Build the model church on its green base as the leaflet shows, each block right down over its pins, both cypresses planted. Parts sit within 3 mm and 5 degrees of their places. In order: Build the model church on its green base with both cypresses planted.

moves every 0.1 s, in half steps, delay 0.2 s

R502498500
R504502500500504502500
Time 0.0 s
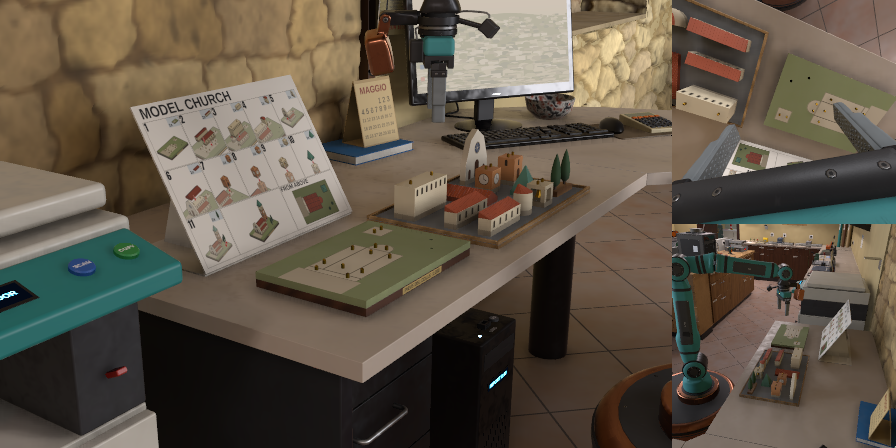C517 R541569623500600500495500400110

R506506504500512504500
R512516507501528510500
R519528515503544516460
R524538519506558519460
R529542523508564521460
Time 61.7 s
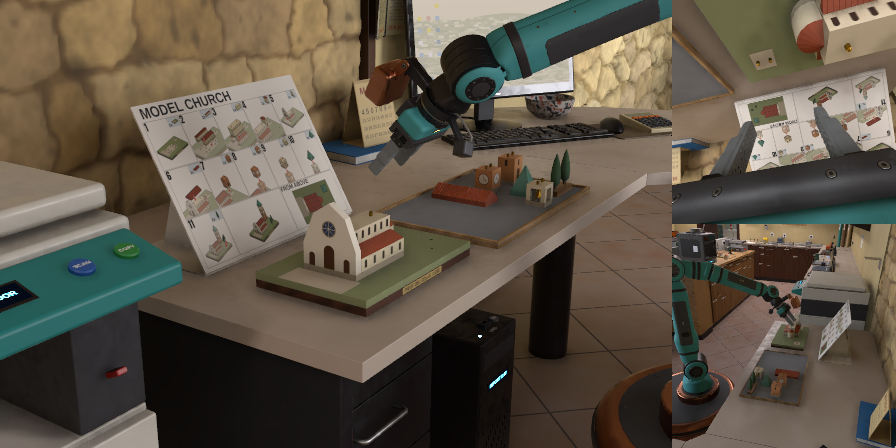C517 R523592627447575539441499419068

R576528615499500496500
R578528615499502496500
R578530615498502494500
R577532614
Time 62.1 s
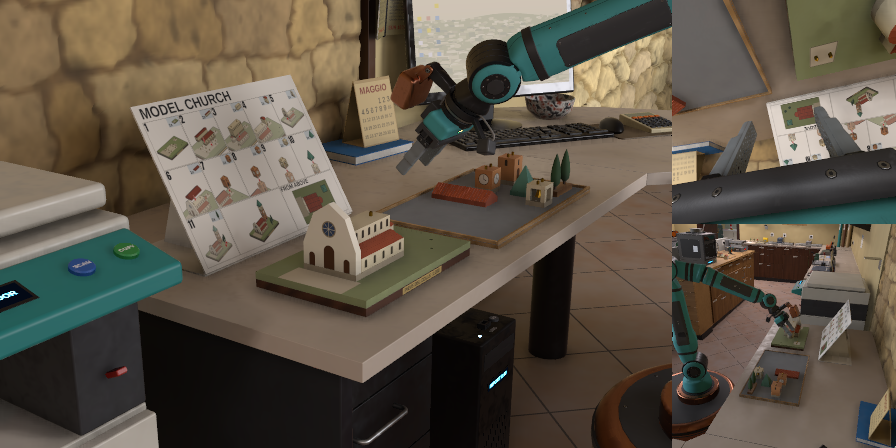C517 R536597647449577537441500419068

R575532615498500494500
R575532615
R576534614498500494500
R575536613
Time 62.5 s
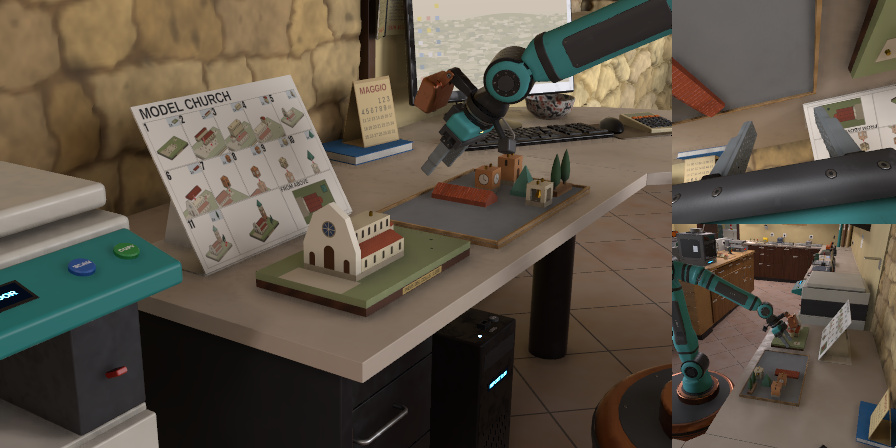C517 R549603667451579535441500419068

R572540610498502494500
R565542600
R557540583
R540536558500500497500
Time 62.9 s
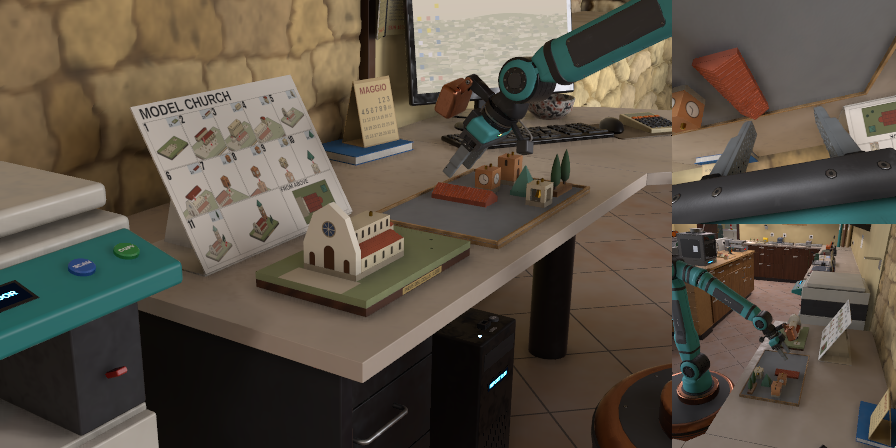C517 R560609684452581534441500419068

R526528536
R512516516
hold
hold
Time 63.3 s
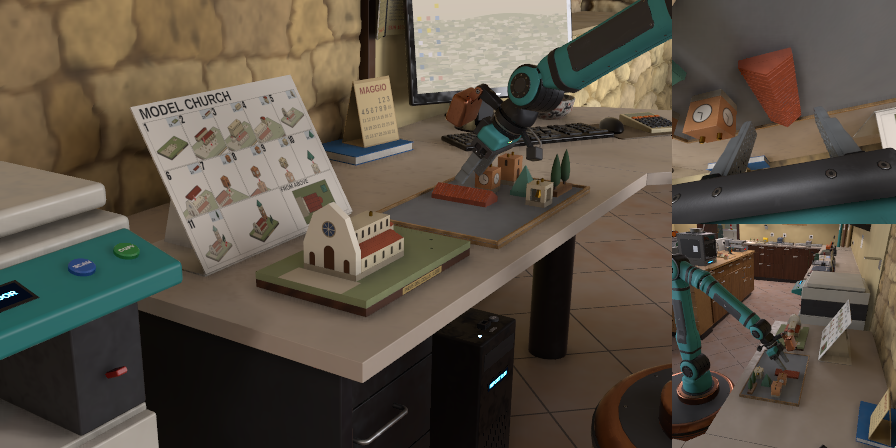C517 R567616695453582534441500419068

hold
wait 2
R500498497
R502498496
hold
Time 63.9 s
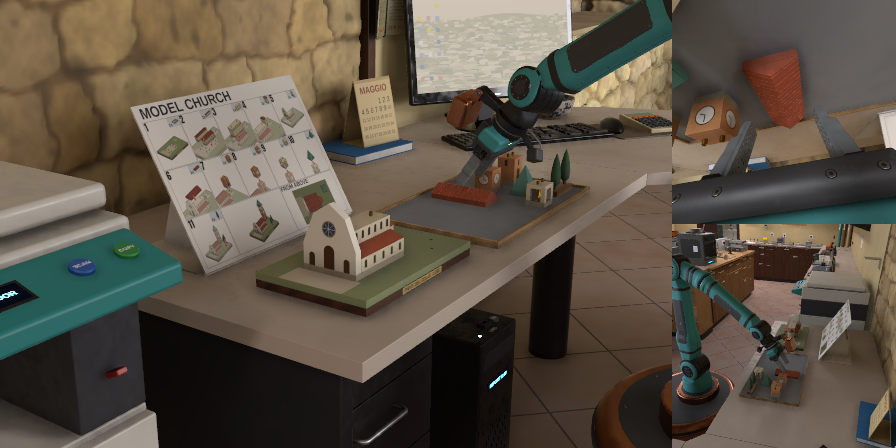C517 R567616695454582534441500419068

hold
hold
R496506501
R490518506497500500500
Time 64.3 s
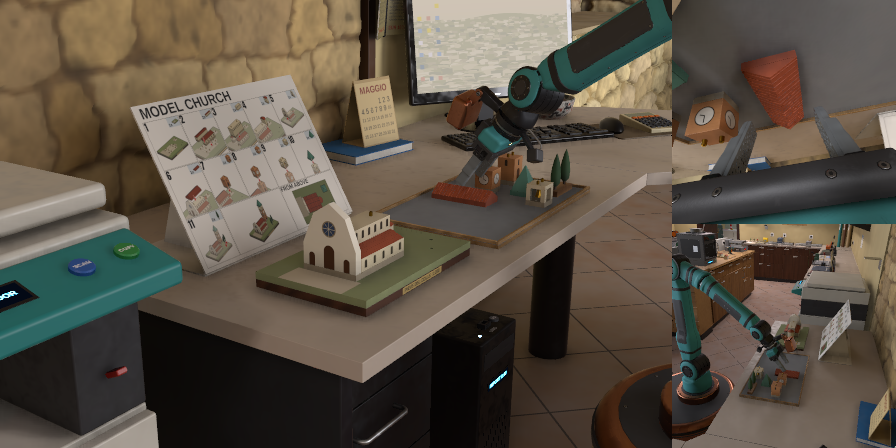C517 R567616694454582534441500419068

R485534510
R485544513
R489542509
R495532504
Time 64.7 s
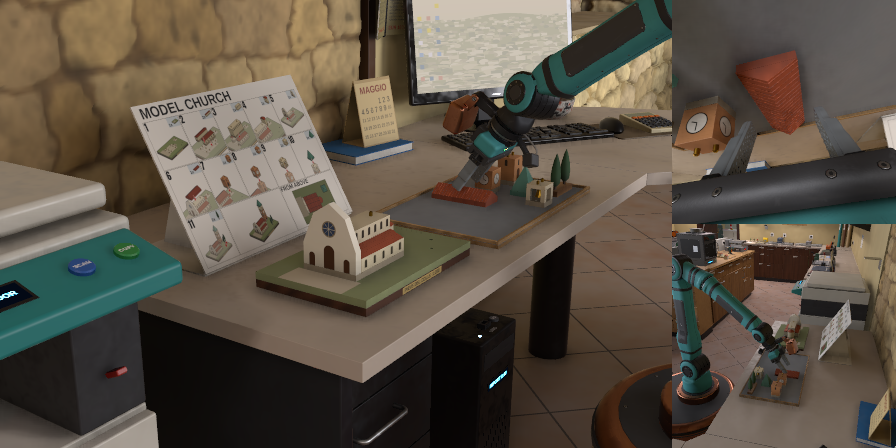C517 R565621696454582533441499419068

hold
R502504499
hold
R502498499500502500493
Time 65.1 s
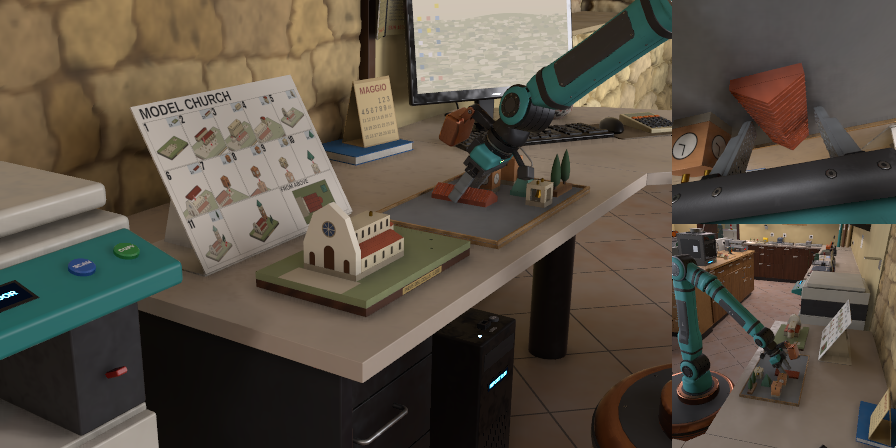C517 R564626697454582533441500419068

hold
hold
hold
hold
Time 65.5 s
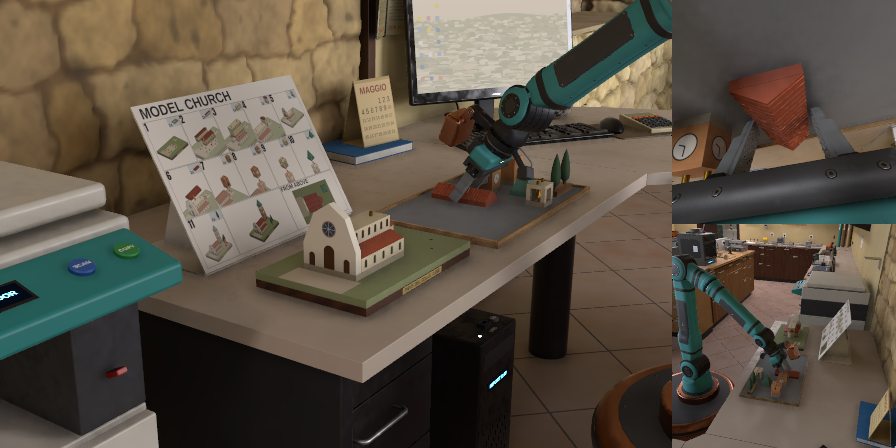C517 R564626697454582534440499420061

R501498499500500500481
hold
hold
hold
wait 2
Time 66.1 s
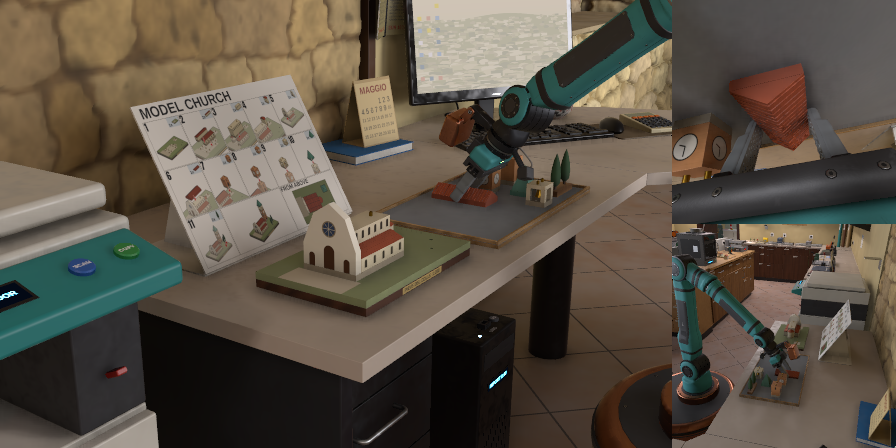C517 R564626697454582534440500420053

R500482497501498501500
R495466491500496500500
R484444469500488500500
R470434447500478500500
R457434421500468500500
R449442408500460500500
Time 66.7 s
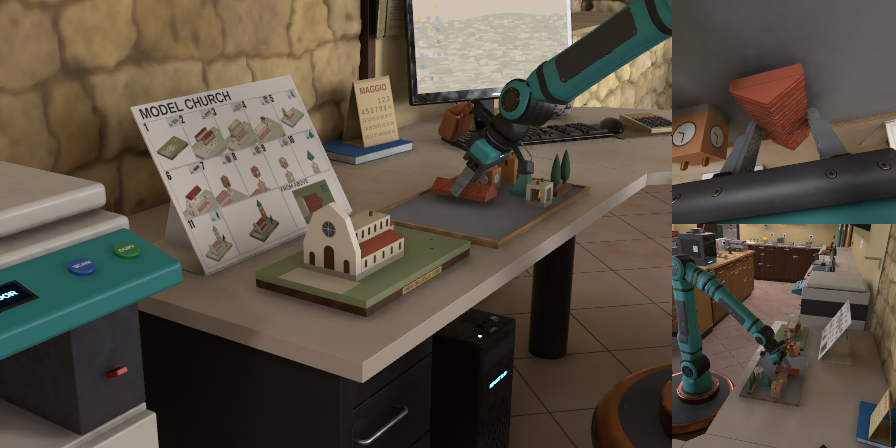C517 R562620694453582532444500417053

R444454400498456501500
R441460397498456501500
R442466395499456503500
R441468393499454503500
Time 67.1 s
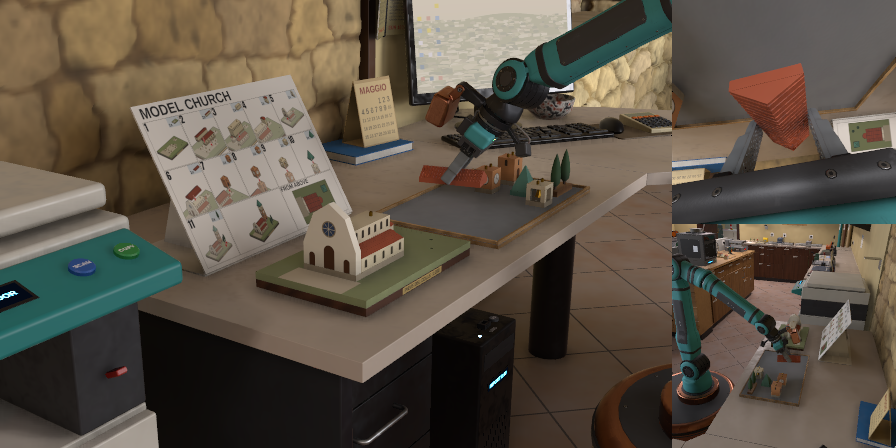C517 R553611679447583521464500407053

R441470394499454503500
R441472394498454501500
R444476394498454500500
R443478393498454500500
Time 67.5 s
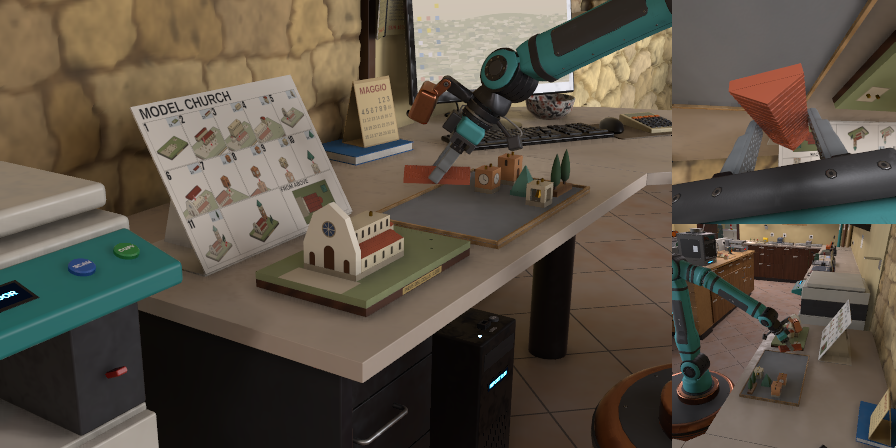C517 R543606661444582506490501401053

R443478392498454502500
R442478393498454502500
R444480393498452500500
R445480392498452500500
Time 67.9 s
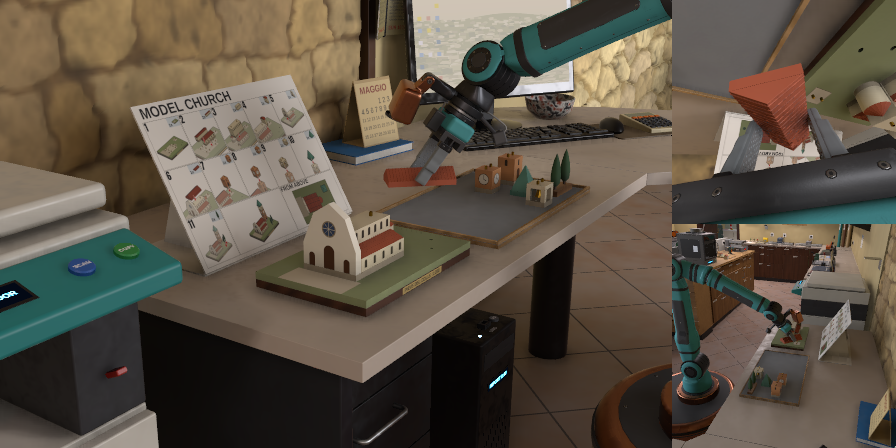C517 R533602642444582491517500401053

R445482394498454500500
R446482394499454502500
R446484394499454502500
R446484392499454502500
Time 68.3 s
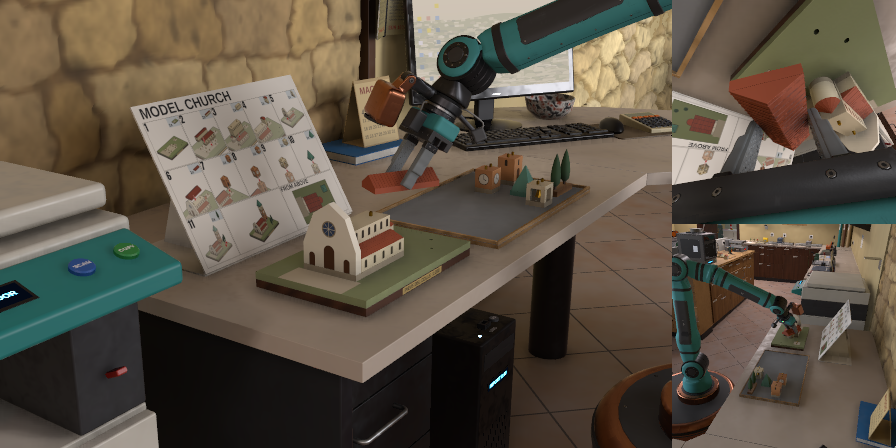C517 R523599624449583476544500410053

R446490394497454501500
R448492396497454501500
R453498406497458500500
R461504420497464500500
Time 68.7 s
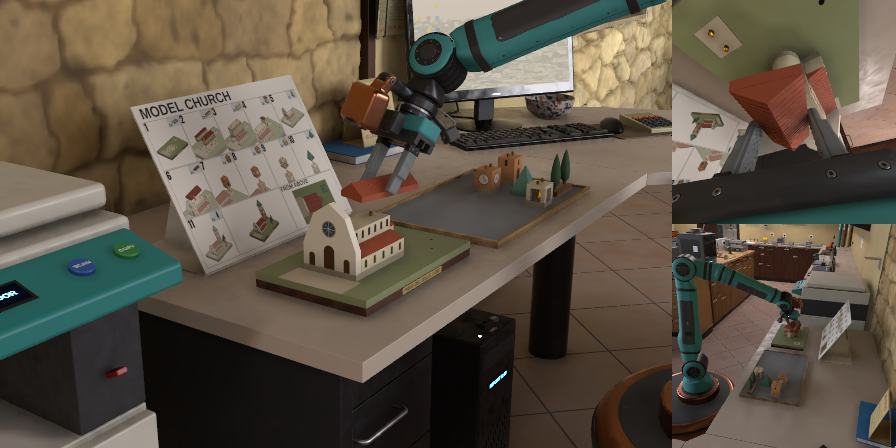C517 R513597606458583463566501425053

R473510443497476500500
R485514467499486501500
R494510484
R499504496500498500500
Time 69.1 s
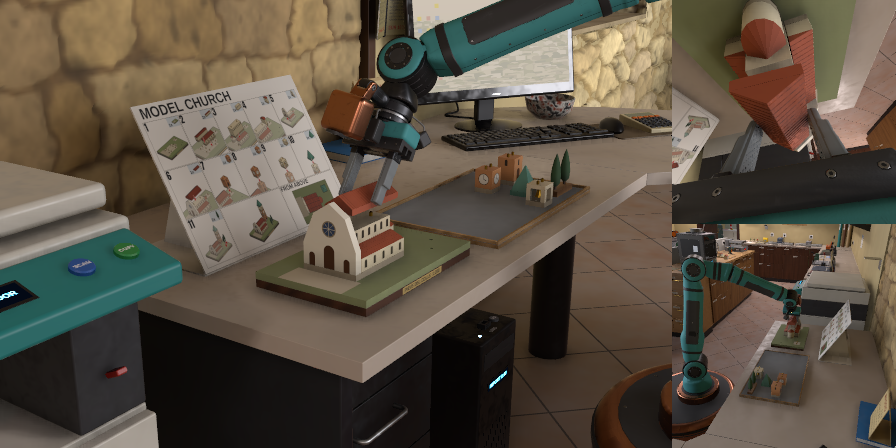C517 R507599593466582455580500440053

hold
hold
hold
hold
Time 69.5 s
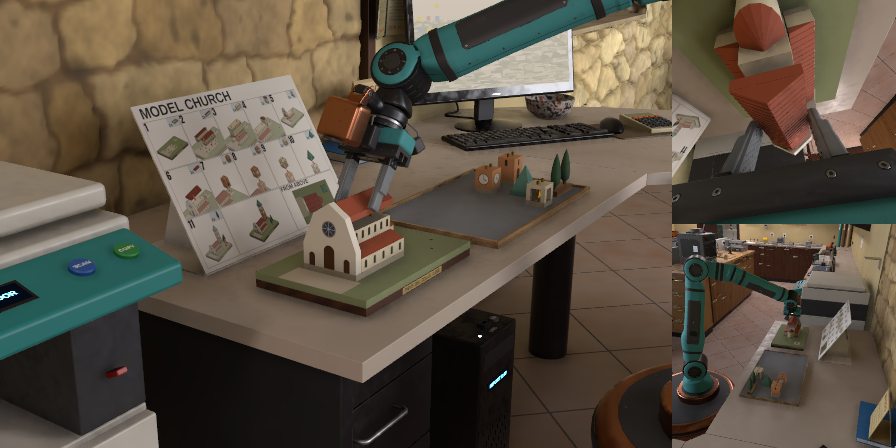C517 R506600592467582454581500441053

hold
R502500499
R500504497
R499510496
R499510496
R500510497
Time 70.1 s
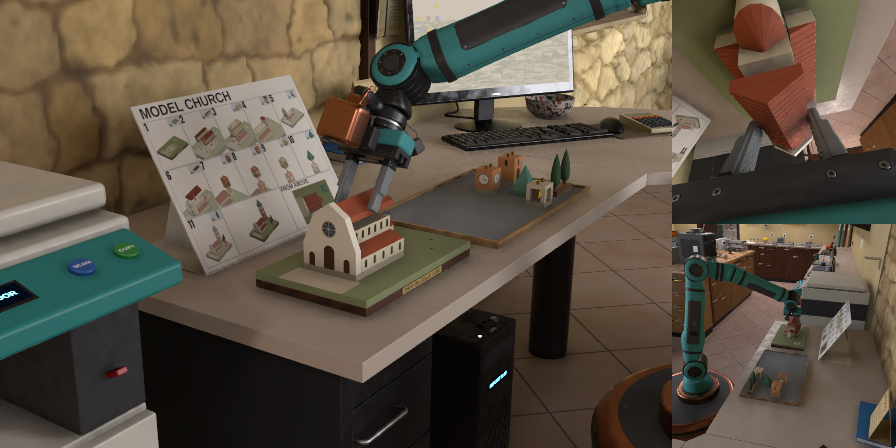C517 R506600592467582454581500441053

R502508499
R503510500
R503510500
R502510499
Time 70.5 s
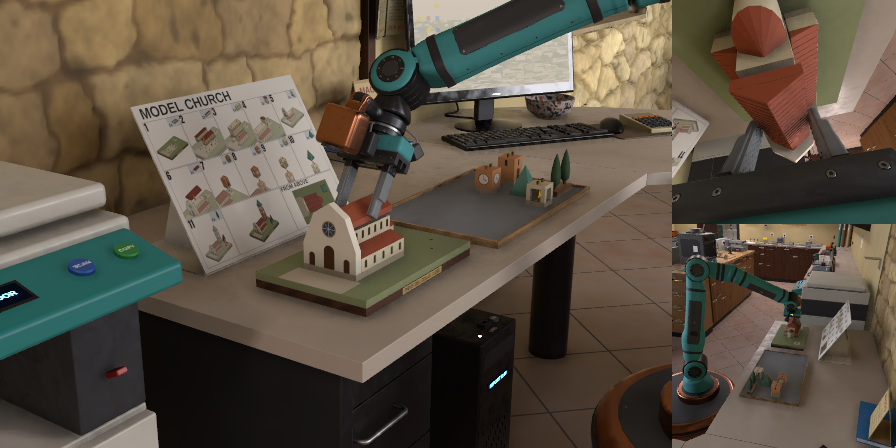C517 R506603591467582454581500441053

R502506499
hold
hold
R502500499500500500510
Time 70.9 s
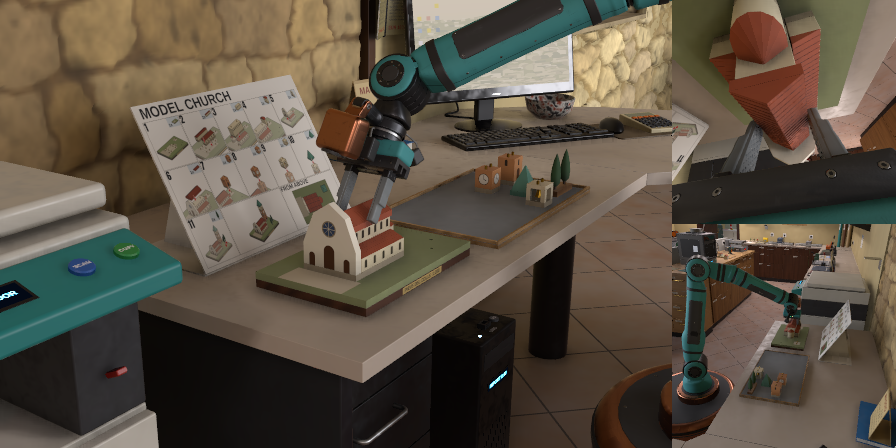C517 R506604591467582454581500441053

R502498499
hold
hold
hold
hold
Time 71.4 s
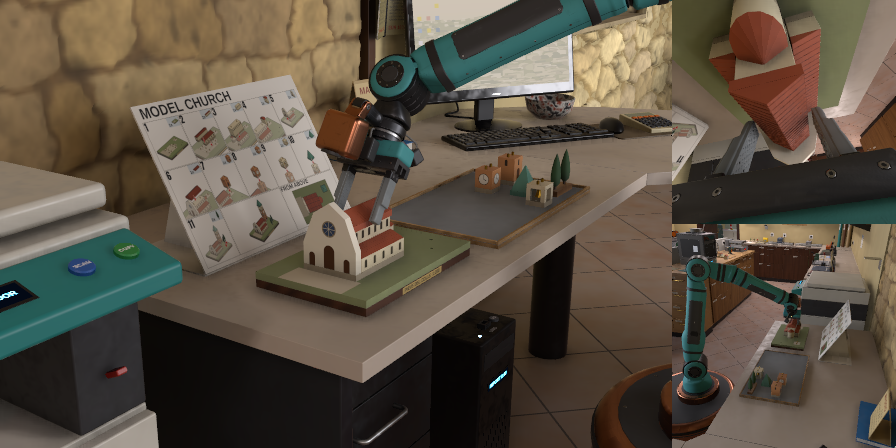C517 R506605591467582454581500441063

R503484503500502500500
R509470511500504500500
R523452533500512503500
R540446558500520503500
R555452580499528501500
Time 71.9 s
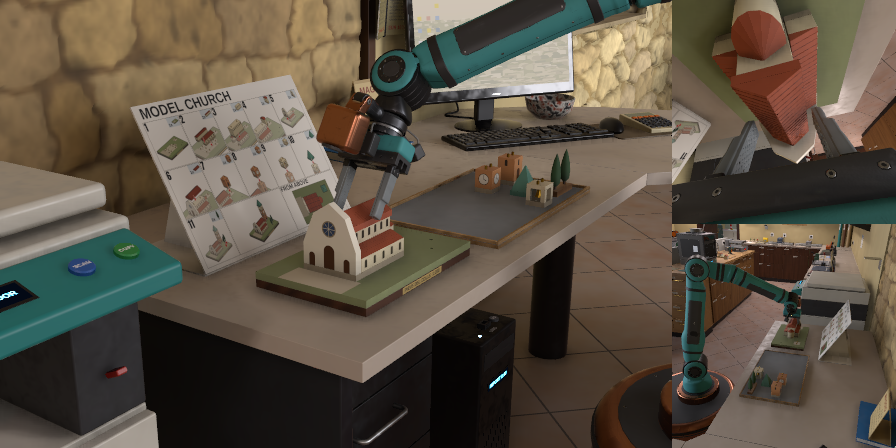C517 R507601593465582455579500439063

R564462591499532501500
R569476599499534501500
R571484602499534502491
R571490601499534502500
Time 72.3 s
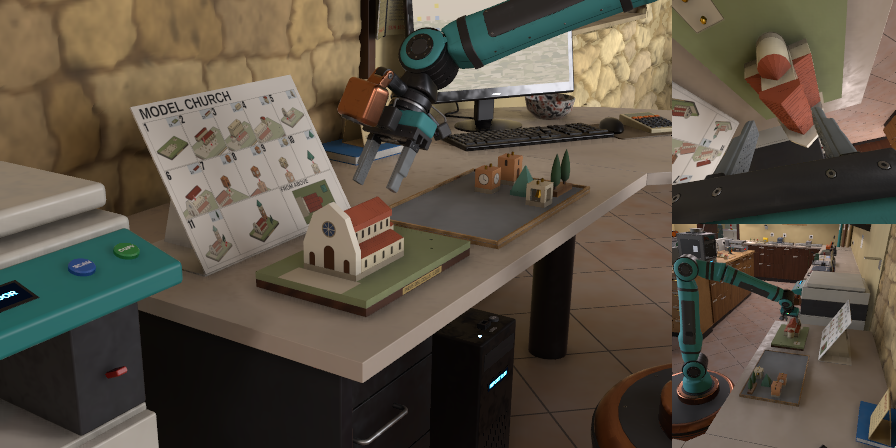C517 R517594608457581461567500426063

R571494601499536502500
R572498602501536503500
R572500604501536503500
R571502603501536503500
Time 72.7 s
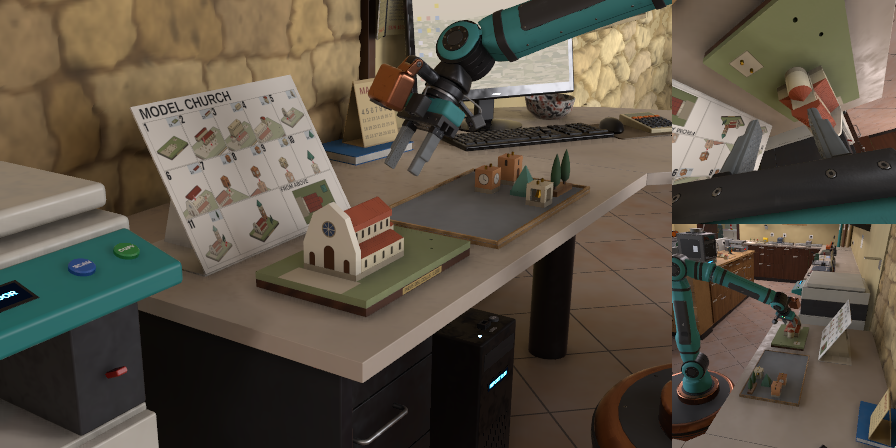C517 R528592624449580468552499415054

R573504604501536503500
R572504605501536503500
R573506603500536500500
R571506604500536500500
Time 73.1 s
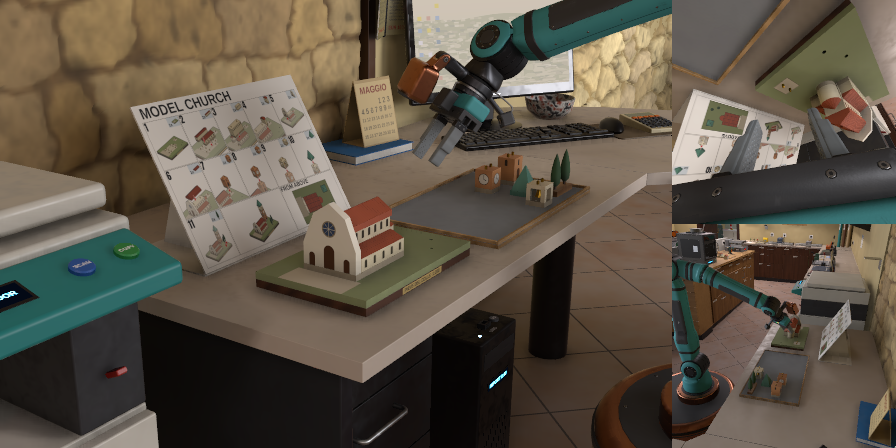C517 R540593642442579479533500406054

R572508605502536502500
R573510605502536502500
R574510604502536502500
R574508604502536502500
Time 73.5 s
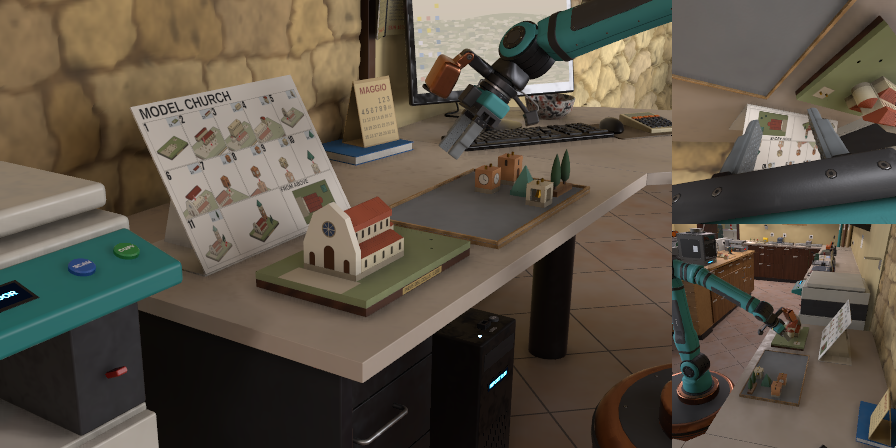C517 R554594663437578493509499400054

R576510604502536502500
R575510605502536502500
R576512605502536502500
R574512607502538502500
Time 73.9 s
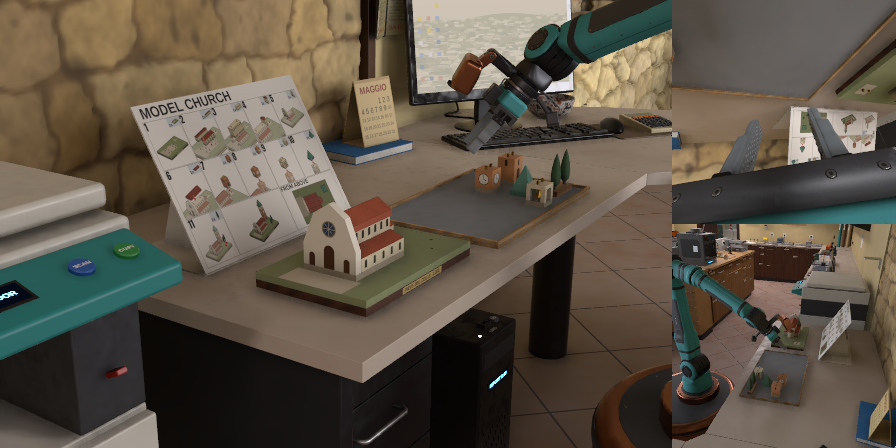C517 R567596681436577507488499401054

R575512606502538501500
R575514606503536501500
R577514605503536501500
R577518603503536501500
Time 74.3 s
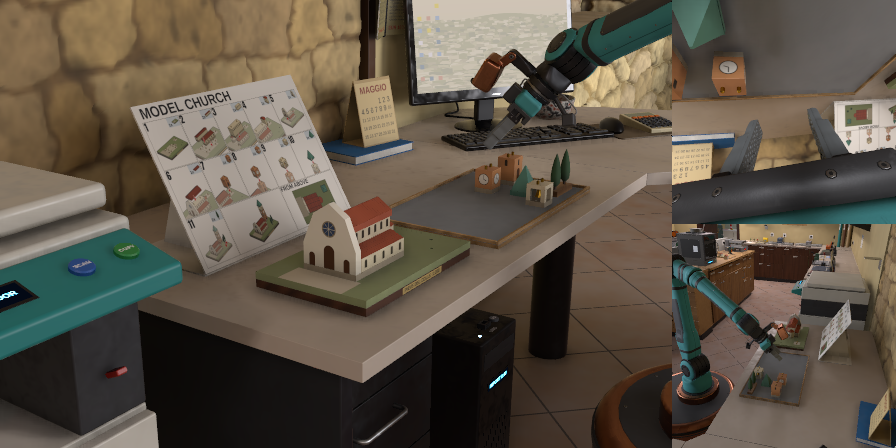C517 R579599699438576521467499406054

R574518601503536501500
R568522590503532501500
R557524577503526501500
R541522554503520500500
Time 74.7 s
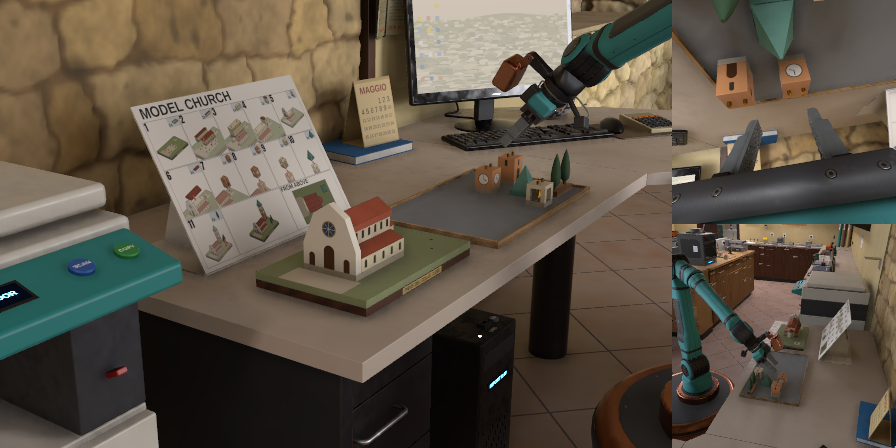C517 R591601715442575533450499413054

R526520533
R513512515
hold
R503498500500502500500
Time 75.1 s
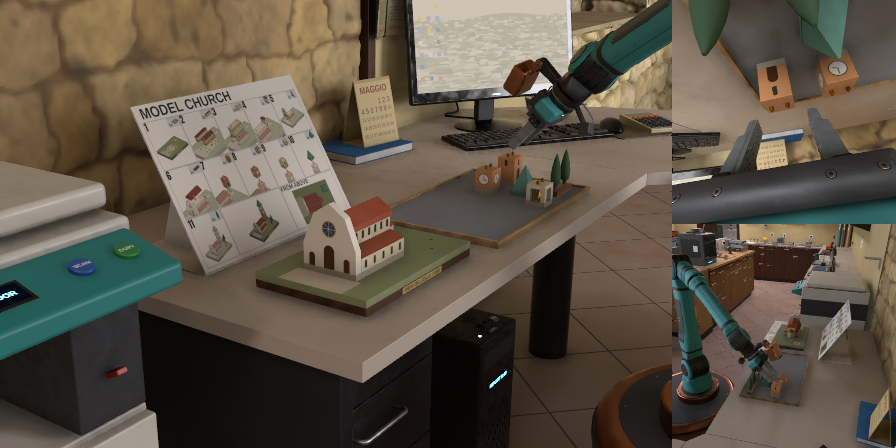C517 R597606724446574539441500419054

hold
hold
R493506504
R485518511
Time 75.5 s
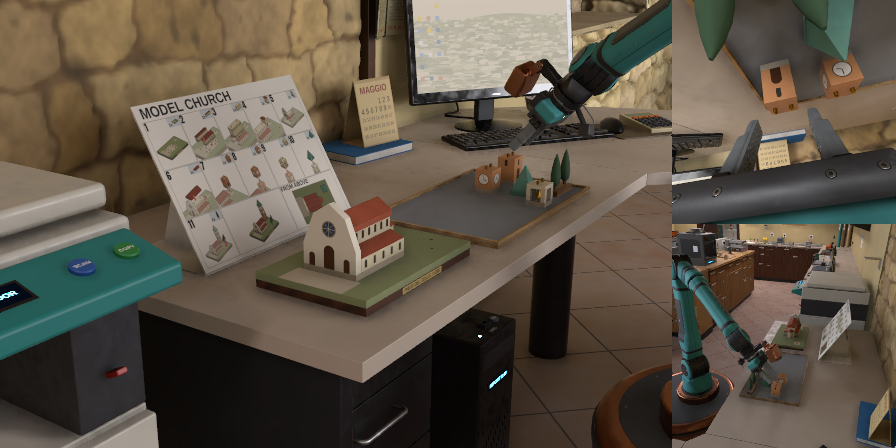C517 R598606725446574540441500420054

R477538516
R477550516
R484548512
R491536505
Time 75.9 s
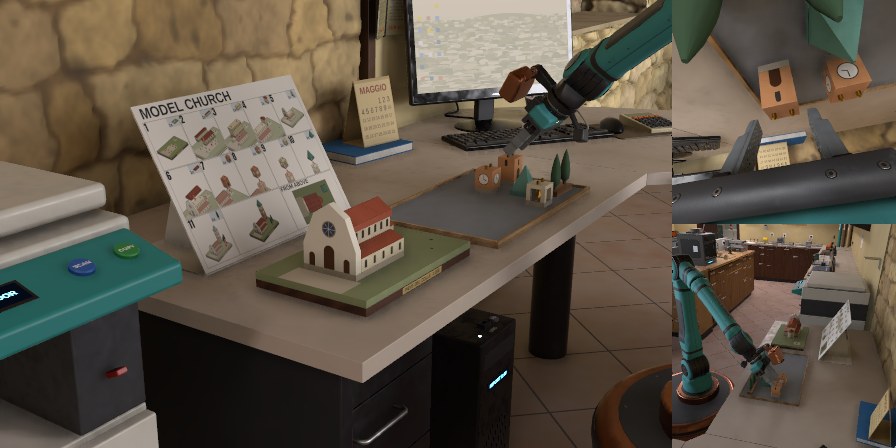C517 R595610727446575539441500420054

R499518501
hold
hold
R501498499500500500493
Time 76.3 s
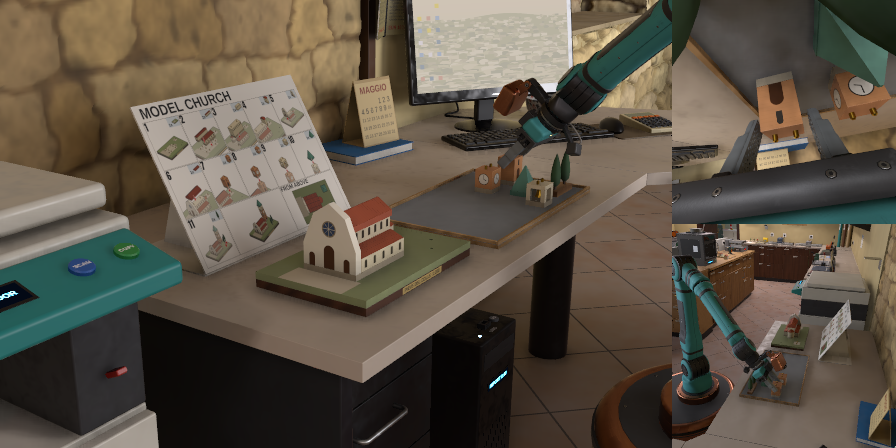C517 R593617728446574540440500420054

hold
hold
hold
R500498497500500500481
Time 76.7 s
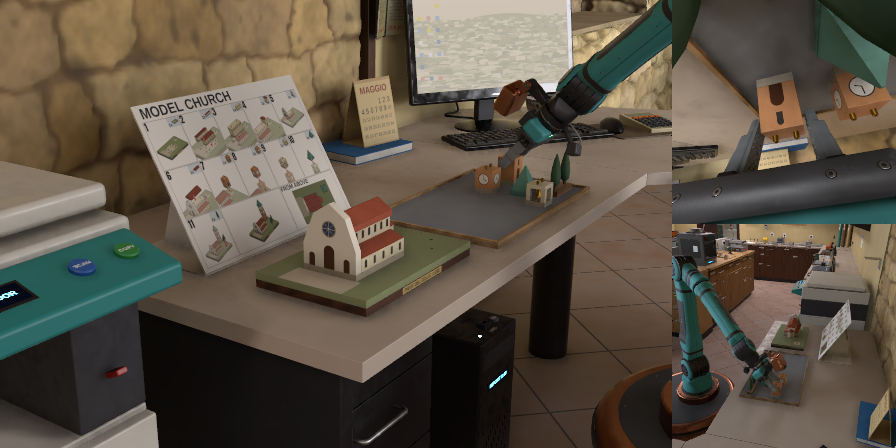C517 R593617728446574540440500420047

hold
hold
hold
hold
hold
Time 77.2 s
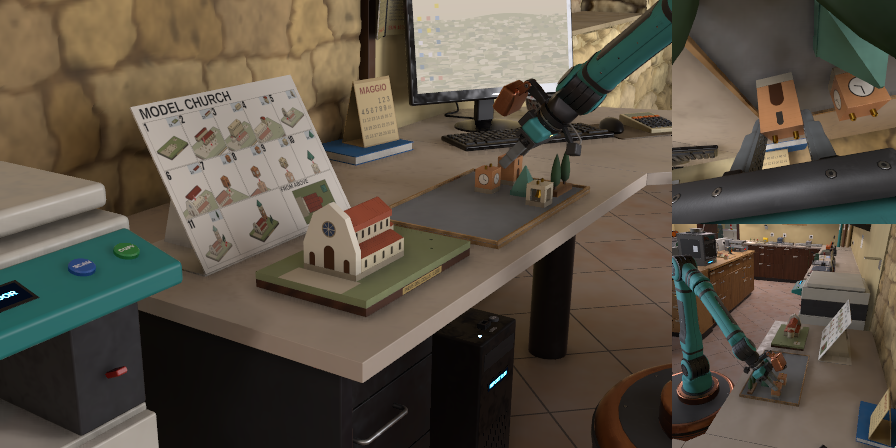C517 R593617728446575540440500420039

R501480499
R499460496
R488428484
R476406468500500497500
R458404441499500496500
R442420421496500496500
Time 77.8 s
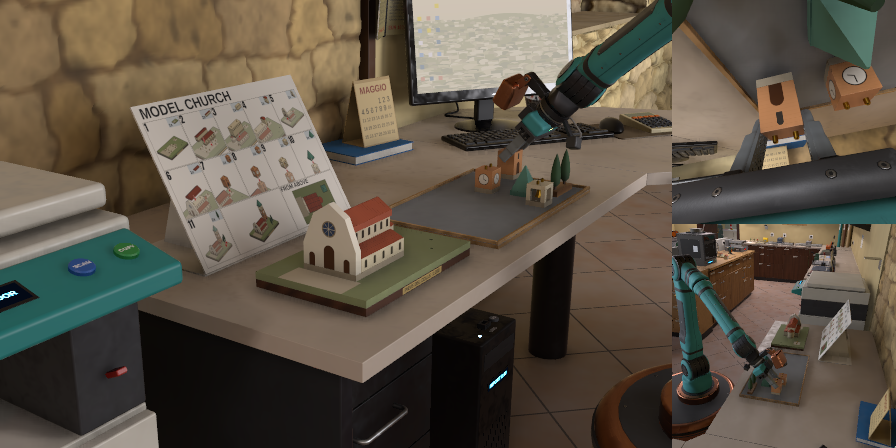C517 R592609727446575539440500420039

R427446402
R419468393497500497500
R415488388497498497500
R415498388497498497500
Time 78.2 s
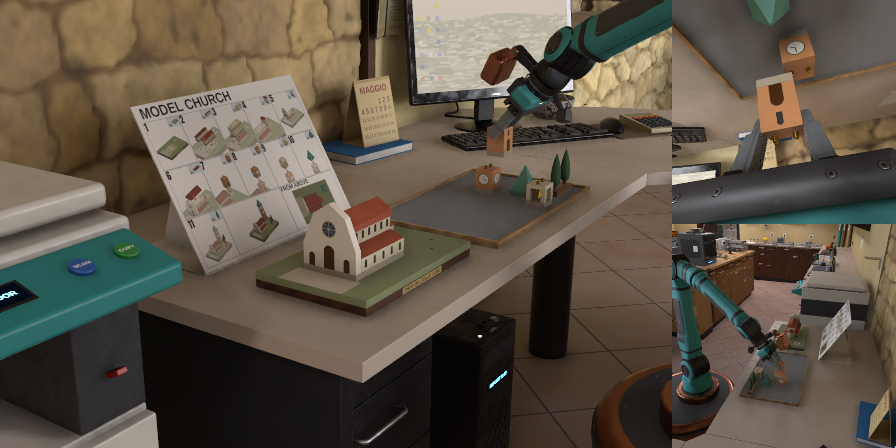C517 R581597713449577538440500420039

R414504387
R414504386497500500500
R414506386
R412506388497498500500
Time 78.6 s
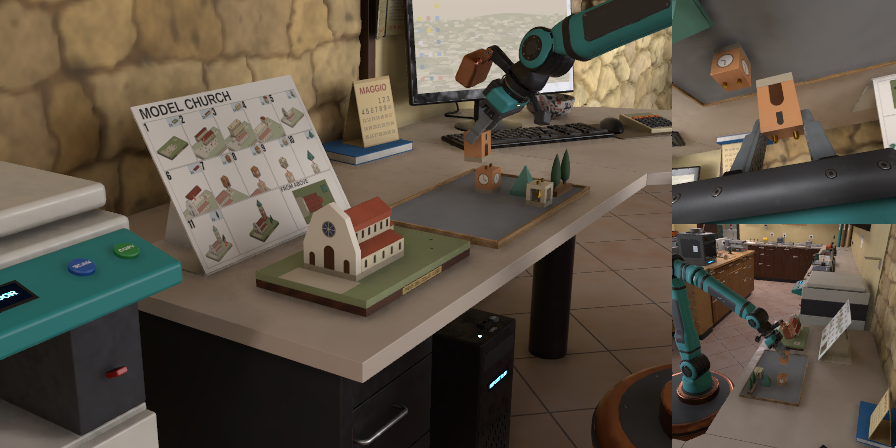C517 R566597694450578538440501420039

R412506388
R412506388
R413508388500500503500
R413510387
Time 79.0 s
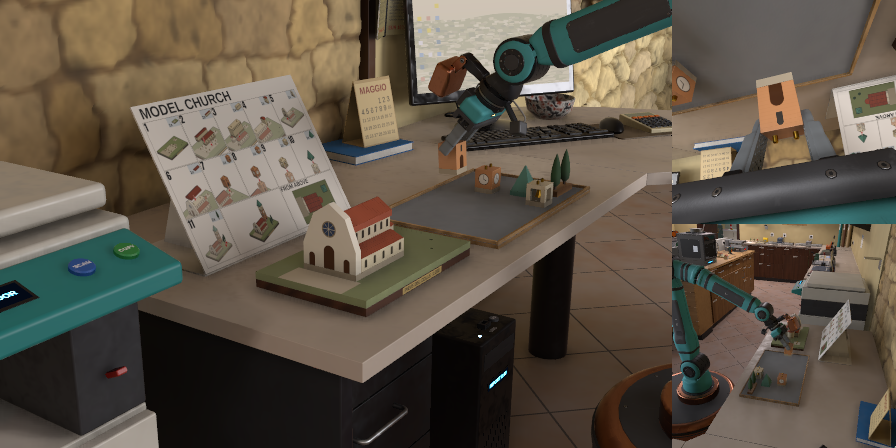C517 R551598675451579537440501420039

R411510386501498504500
R412512388501498504500
R412514388503498506500
R414518392503498506500
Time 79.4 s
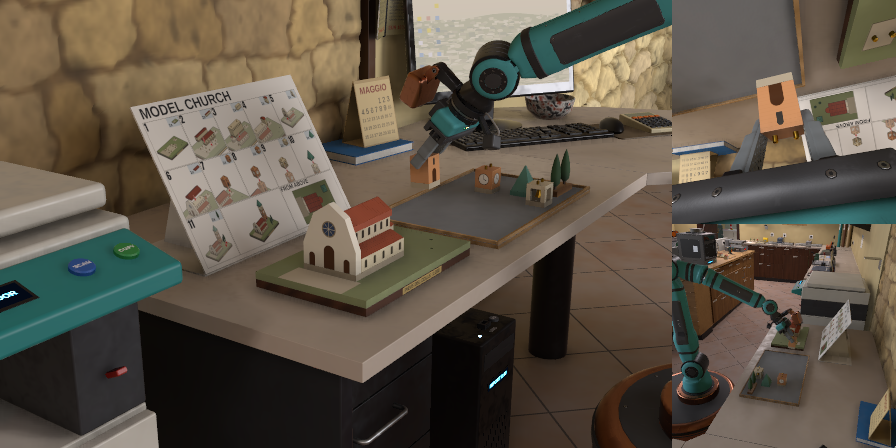C517 R535599655450578538440501420039

R421522401503498506500
R433526417
R455526441501500504500
R475524466
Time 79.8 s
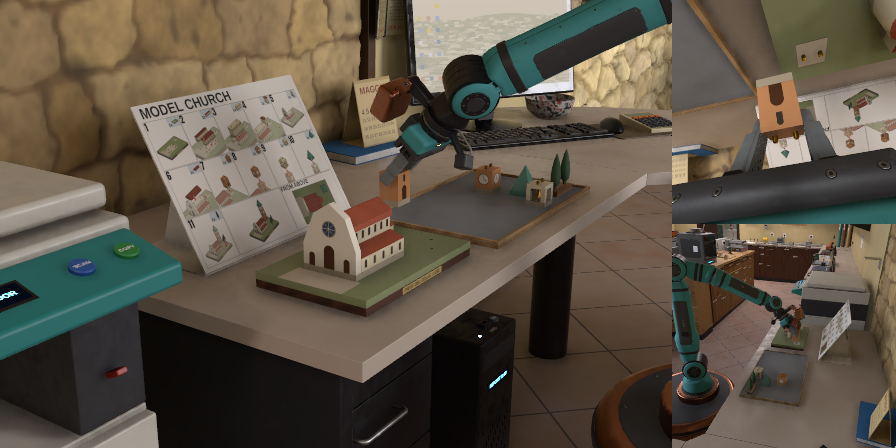C517 R520603637447575539441501419039

R491516484
hold
hold
hold
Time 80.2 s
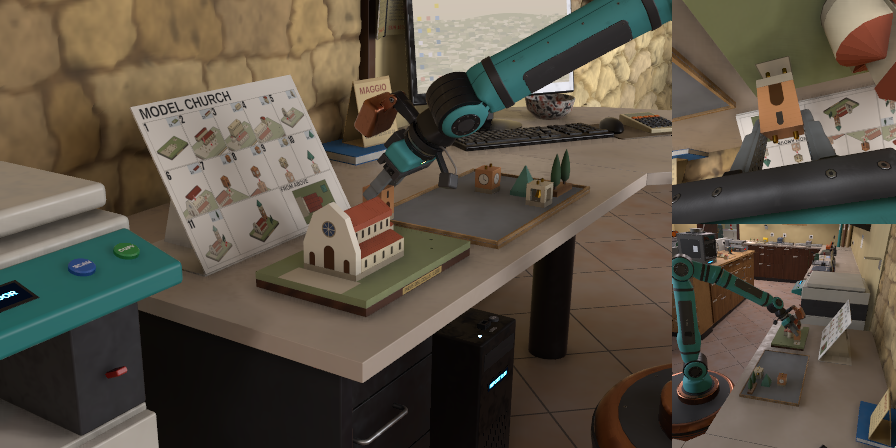C517 R516607631446574540441500420039

R501498501
hold
hold
R501498501
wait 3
R503498500
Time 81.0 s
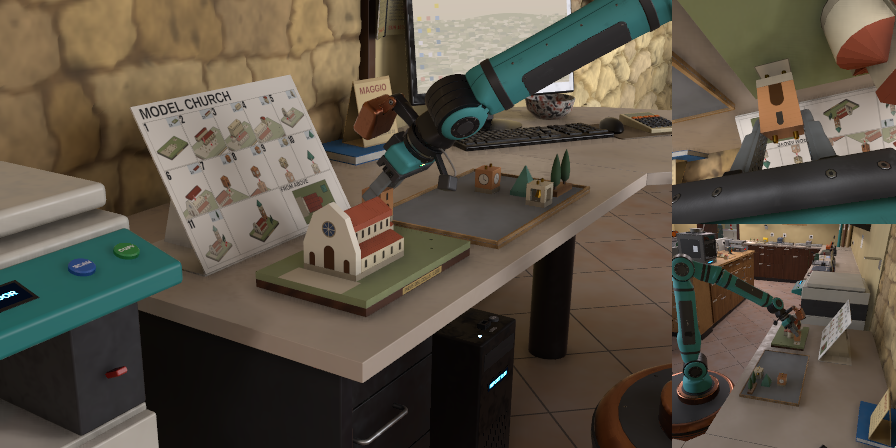C517 R515607631446574540441500420039

R503502500
R503506500
R501510499
R501510499
R501510499
R503508500
